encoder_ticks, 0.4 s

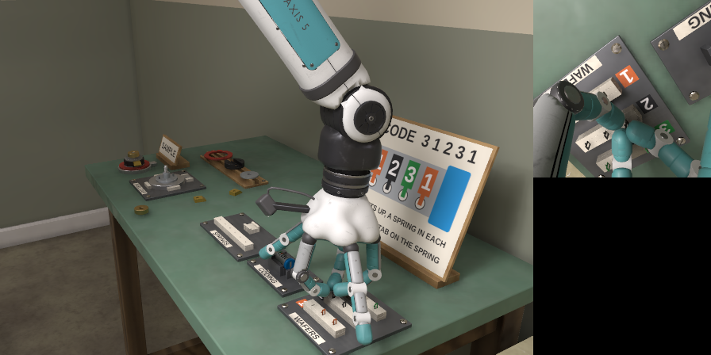R joints 22 67 76 -3 43 -13, 606 -229 27, -11 1 -99, 99 -12 -11, 7, tips 0 -11 133, 113 -37 129, 7 10 133, -7 9 133, -112 -37 129. Torso joints 807. Base. Camera 173 -657 426, 57 74 -36, 80 -61 0
2299,2808,2911,2019,2538,1898,7,0,-11,133,113,-37,129,7,10,133,-7,9,133,-112,-37,129,807,0,0,2048

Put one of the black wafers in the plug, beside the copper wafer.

2254,2742,3004,2033,2490,1933,6,0,-11,133,113,-37,128,6,10,133,-6,9,132,-113,-37,129,806,0,0,2048
